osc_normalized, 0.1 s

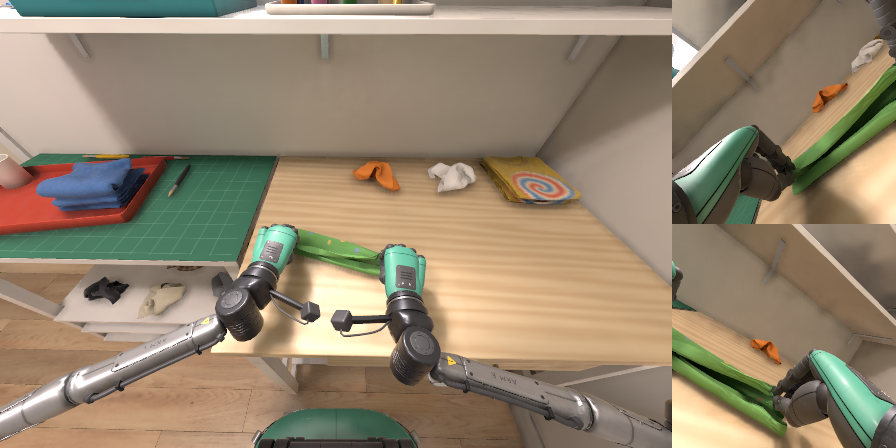R 453 -109 38, 66 -1 -75, 74 -18 65, 0, tips 16 37 124, 21 48 125, 3 45 124, -13 47 121, -28 49 109. L 502 103 36, 66 0 -75, -73 24 -64, 0, tips 14 -38 124, 22 -48 125, 6 -48 125, -13 -47 121, -27 -49 109. Base. Head 0 36. Camera 169 0 457, 68 0 -73, 0 -100 0

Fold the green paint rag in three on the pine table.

[-0.002, 0.003, -0.003, 0.000, 0.000, 0.000, 1.00, 0.000, 0.000, 0.000, 0.000, 0.000, 0.000, 0.000, 0.000, 0.000, 0.000, 0.000, 0.000, 0.000, 0.000, 0.000, 0.002, 0.001, 0.002, 0.000, -0.012, -0.007, 1.00, 0.000, 0.000, 0.000, 0.000, 0.000, 0.000, 0.000, 0.000, 0.000, 0.000, 0.000, 0.000, 0.000, 0.000, 0.000, 0.000, 0.000, 0.000, 0.000, 0.000]
